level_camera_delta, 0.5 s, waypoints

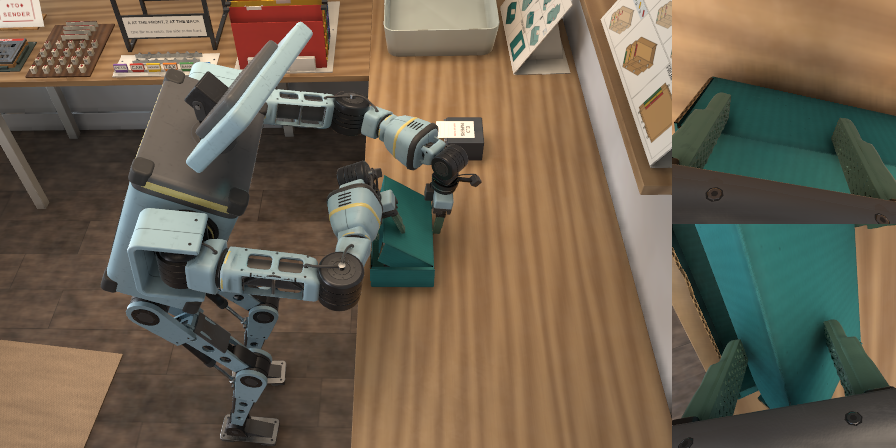R 44 1365 1171, 37 93 -3, 93 -37 -5, 61. L 178 1435 1274, -12 99 1, -6 0 -100, 80. Base. Camera 2265, -5 75 66, 100 7 0

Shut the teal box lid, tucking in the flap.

R494531500500500499498 L500500500500500500500 B500500500
